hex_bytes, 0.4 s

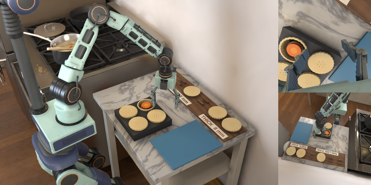R 88 1063 1256, 0 100 -1, 96 0 -27, 101. Base. Camera 1941, -3 62 79, 100 4 0

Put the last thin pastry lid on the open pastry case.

C35A257FA800800800454800800800
